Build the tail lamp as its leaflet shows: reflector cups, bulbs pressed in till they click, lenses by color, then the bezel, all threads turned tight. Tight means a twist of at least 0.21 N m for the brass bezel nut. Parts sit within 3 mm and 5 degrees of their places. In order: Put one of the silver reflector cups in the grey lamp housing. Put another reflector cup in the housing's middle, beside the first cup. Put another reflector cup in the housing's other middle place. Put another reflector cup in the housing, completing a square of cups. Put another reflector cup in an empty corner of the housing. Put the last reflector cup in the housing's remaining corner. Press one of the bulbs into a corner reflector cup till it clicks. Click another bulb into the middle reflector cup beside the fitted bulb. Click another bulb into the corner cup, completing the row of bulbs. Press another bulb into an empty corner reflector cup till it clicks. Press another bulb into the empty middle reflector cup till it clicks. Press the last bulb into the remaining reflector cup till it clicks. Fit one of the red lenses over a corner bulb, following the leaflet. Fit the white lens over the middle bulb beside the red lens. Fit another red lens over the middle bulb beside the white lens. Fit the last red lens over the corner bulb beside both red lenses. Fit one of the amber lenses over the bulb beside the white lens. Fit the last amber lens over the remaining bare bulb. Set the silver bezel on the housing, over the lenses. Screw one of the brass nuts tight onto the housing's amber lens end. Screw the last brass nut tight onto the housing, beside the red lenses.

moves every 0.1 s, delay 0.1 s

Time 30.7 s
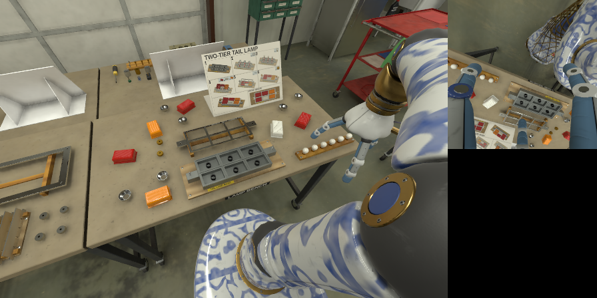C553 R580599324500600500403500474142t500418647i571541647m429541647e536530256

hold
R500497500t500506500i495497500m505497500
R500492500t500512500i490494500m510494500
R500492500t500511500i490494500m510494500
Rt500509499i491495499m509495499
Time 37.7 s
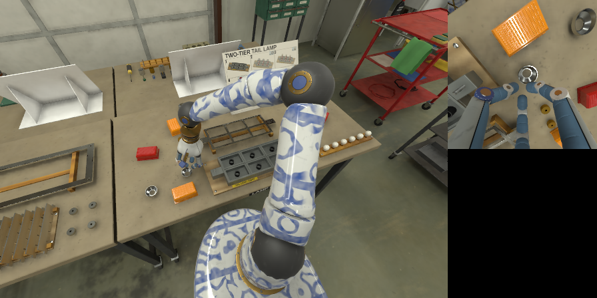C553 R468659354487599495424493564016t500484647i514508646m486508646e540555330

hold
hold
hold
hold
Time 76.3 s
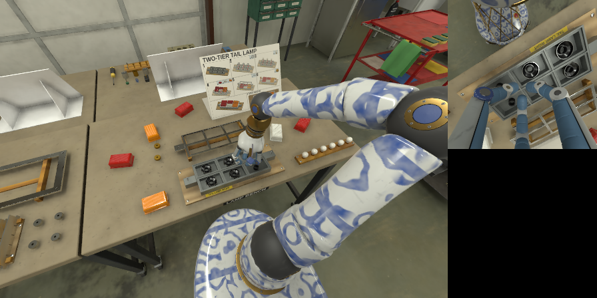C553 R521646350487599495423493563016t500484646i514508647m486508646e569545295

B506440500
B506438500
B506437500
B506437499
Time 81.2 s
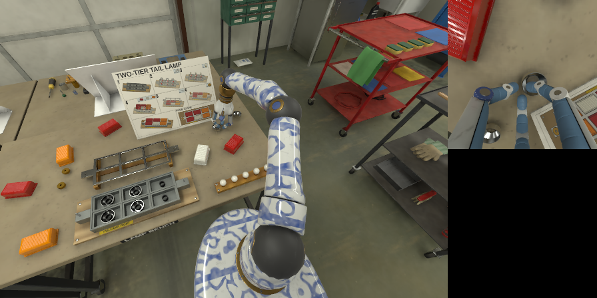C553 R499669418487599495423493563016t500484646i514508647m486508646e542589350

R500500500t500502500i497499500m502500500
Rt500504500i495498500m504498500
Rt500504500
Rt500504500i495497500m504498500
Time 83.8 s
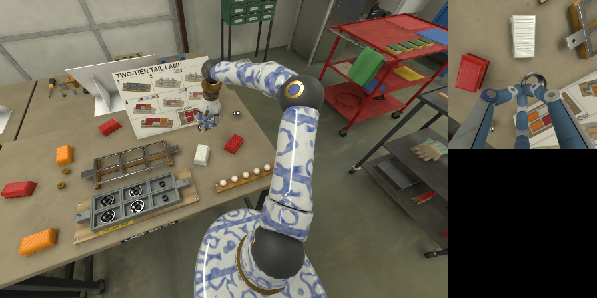C553 R482647393488599496423493563000t500493645i507504646m493503645e545566338

R461500439
R462500439
R462500440e482483488
R464500443i485492491m512497493e480487490
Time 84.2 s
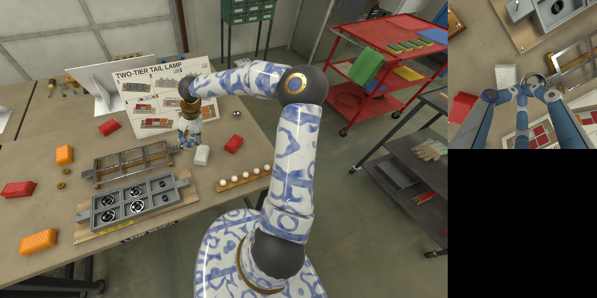C553 R466647368487599496423493563000t500493645i507504646m493503645e539556331

R467503449e479489491
R471506455e479493493
R477511465e481497498
R484515475e484501501
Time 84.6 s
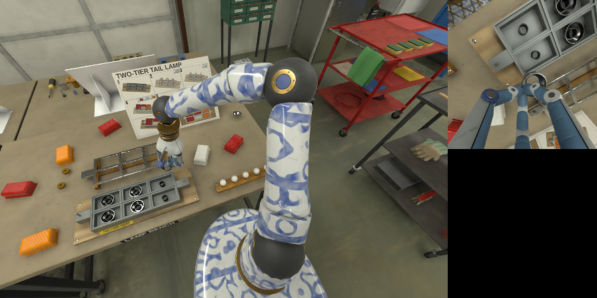C553 R452649346487599495423493563000t500493645i507504647m494504645e530551327

R490516484e488504503
R494515490e491505504
R497509495
hold
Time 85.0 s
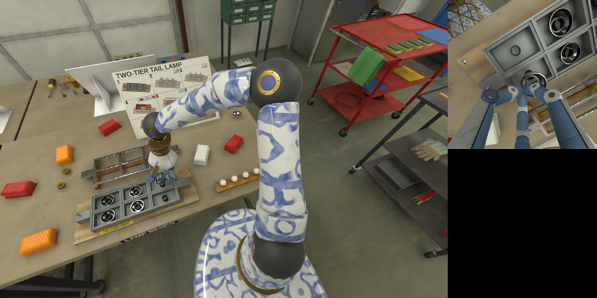C553 R447655339487599495423493563000t500493645i507504647m494504645e524552328

hold
hold
hold
R500504501500500501500t501507496i484492490m512497493
R500508501499500502500
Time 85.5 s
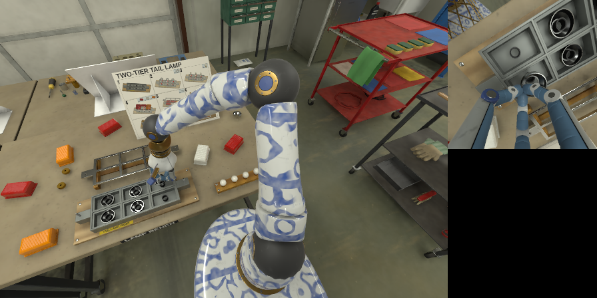C553 R447656338487599495423493563000t500493645i507504647m494504645e524552328

R500510501499500502500
R500510501499500502500
R500509501
R500508501t501505498i488494493m509498496
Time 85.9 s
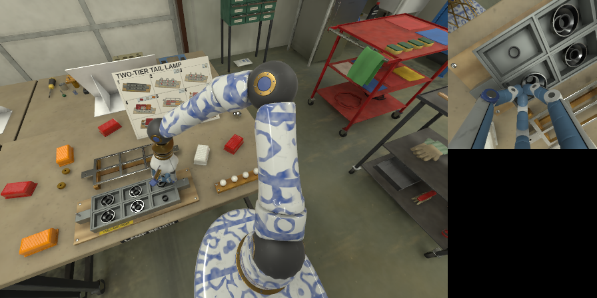C553 R447661339484598493423492563000t500493645i507504647m494504645e524554330

R500504500t500502499i496498498m503499499
Rt500499500i501500500m499500500
Rt500499500i501501500m499501500
Rt500498499i501501499m499501499
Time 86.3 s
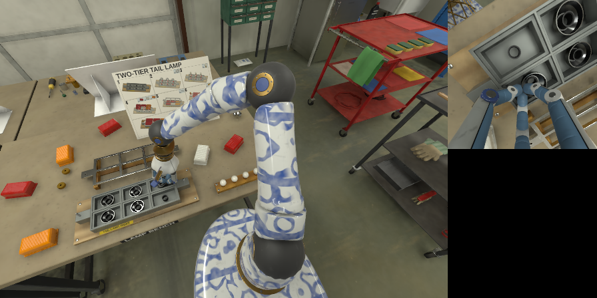C553 R447662339484598493423492563002t500492646i509505647m492504646e524555331

Rt500498499i501501499m498502499
Rt500497500i502501500m497502500
Ri502501500m498501500
Rt500498501i503501500m498501501
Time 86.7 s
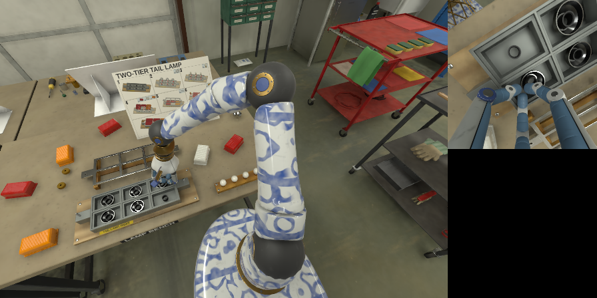C553 R447662339484598493423492563007t500489645i511506647m490506645e524555331

R500499500t500498501i502501500m498501501
R500498500t500498501
R500497500t500498501
R500496500
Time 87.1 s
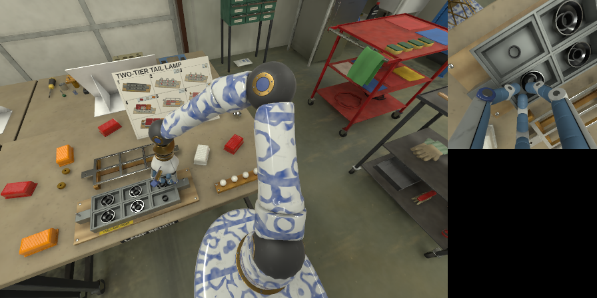C553 R447662339484598493423492563012t500487646i513507647m488507646e524555331

hold
hold
hold
R501483500t500498500i501501500m498501501
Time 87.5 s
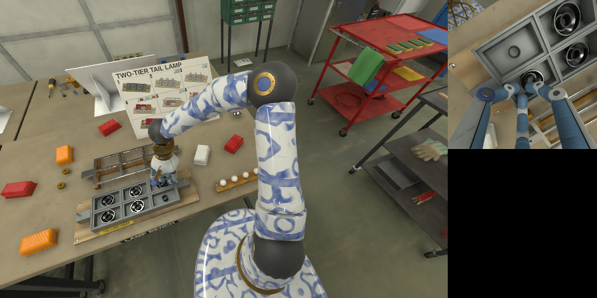C553 R447661339484598493423492563012t500486647i513507647m488507646e524555331

R504468504500501500500
R517467519500504500500m498501500e523490491
R530476537500508499500m499500500e529496496
R539487548499510499500
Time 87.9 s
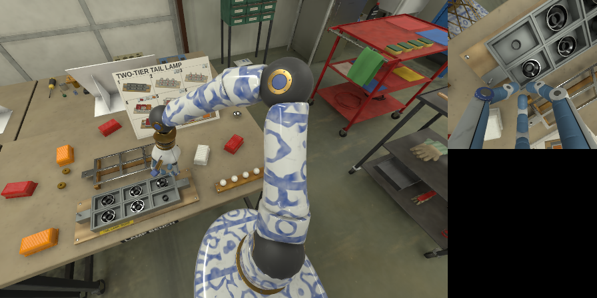C553 R451650344483598495425491566016t500484647i514508647m487508647e529551327

R541495551499512498500
R542499551500513498500
R542500551501513499500
R542500551501514499500e518510506
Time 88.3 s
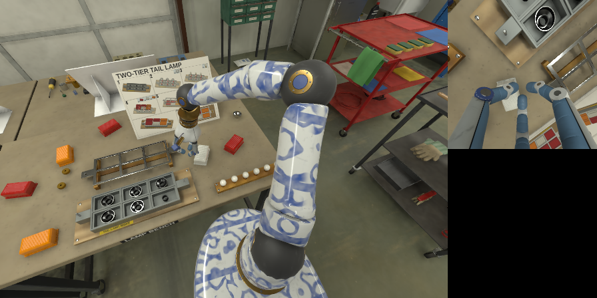C553 R469648365484599496438493578016t500484647i514508647m486508647e540552327

R542500552500515498500e516513508
R542500552500516498500e513514509
R541500551501516499500
R542500551501515499500
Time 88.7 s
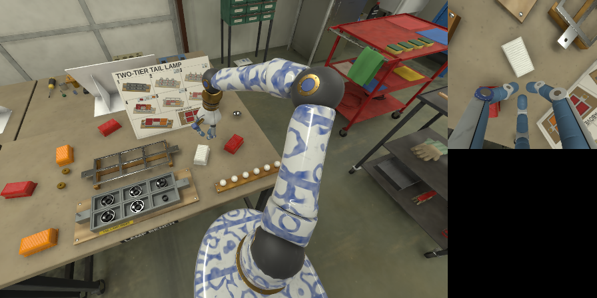C553 R486647387485599499456494590016t500484647i514508647m486508647e547557331

R542500551501515499500
R541500552501515499500
R541500551501515499500
R540502550501513499500e500528518
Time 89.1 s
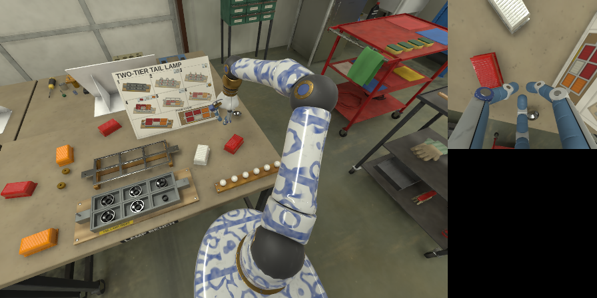C553 R504648408486599502476494597016t500484647i514508647m486508647e550565336

R538504548502512500500e499532520
R533509542502510500500
R528514536501508499500
R520521527501507499500
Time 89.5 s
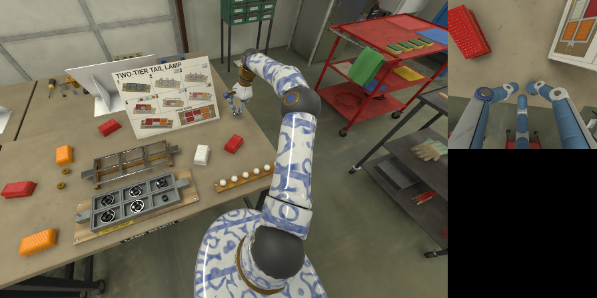C553 R520650427487599505492494600016t500484647i514508647m486508647e549578344

R513525518501505499500
R508522512501503499500
R505517508
R502510504501501500500
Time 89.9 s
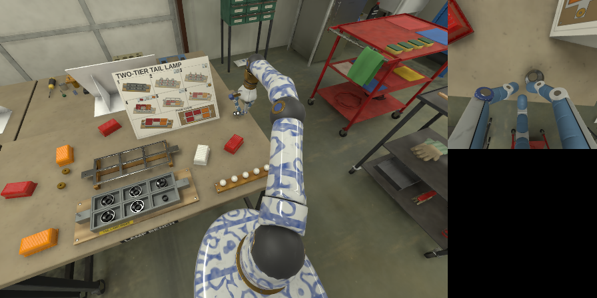C553 R526659434488599506498494600016t500484647i514508647m486508647e545590350

hold
hold
hold
R500509504502500502500
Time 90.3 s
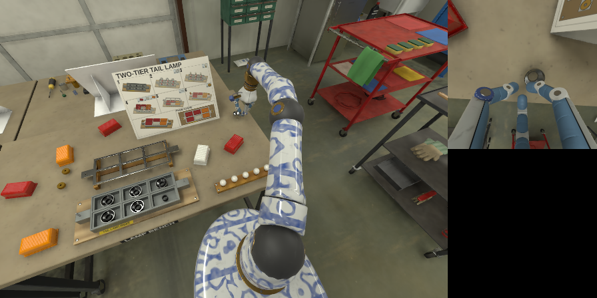C553 R526661434488599506499493600016t500484647i514508647m486508647e545592350

R500518507503500505500
R499520506
R498515503
R498508501
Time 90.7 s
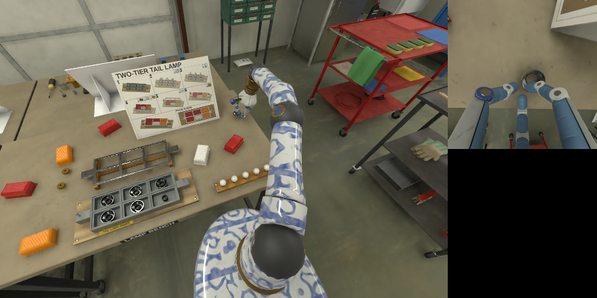C553 R525668436483598509499491600016t500484647i514508647m486508647e546595351

hold
R500500500
Rt500503500i497498500m503499500
Rt500505500i495497500m505497500
Rt500505500
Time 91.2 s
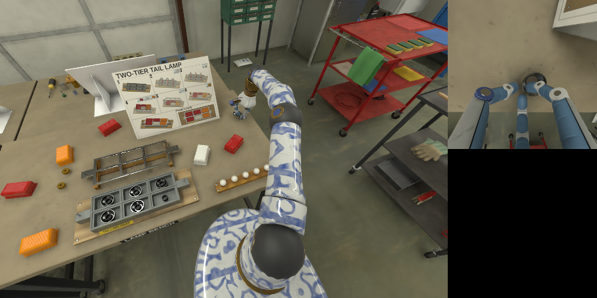C553 R525669437483598509499491600015t500485647i513508647m486508647e546596351

Rt500505500i495497500m505497500
Rt500505500i495497500m505497500
Rt500505500i495497500m505497500
Rt500502499i496497498m503498498
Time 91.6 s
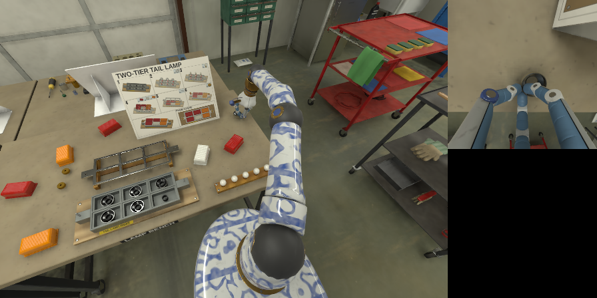C553 R525669437483598509499491600003t500491647i509505648m492505647e546596351

Rt500505496i491494493m508496494
Rt500509494i486492490m513493491
Rt500511494i485492490m514493491
Rt500510495m513494492
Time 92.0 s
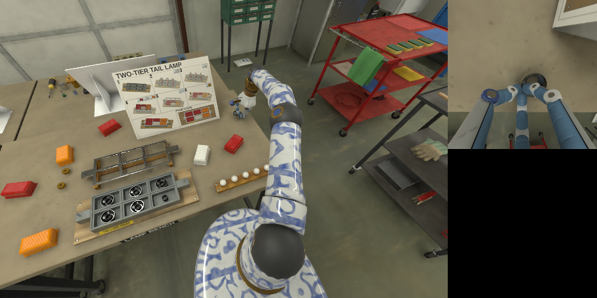C553 R525669437483598509499491600000t500492646i507504647m493503646e546596351

hold
Rt500509495
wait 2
R500488497
R500476493500499500500
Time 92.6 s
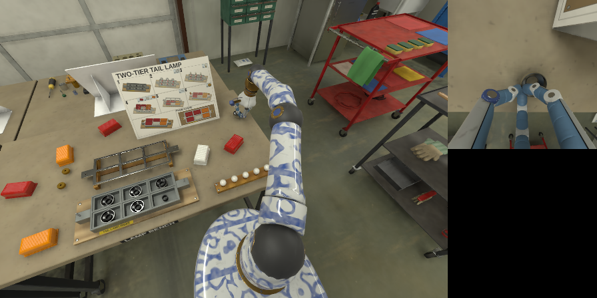C553 R525669437483598509499491600000t500493646i507504647m494503646e546596351

R498462486500498500500
R493455479500497500500e515461483
R482460465500494499500e517454476
R472473452500491499500
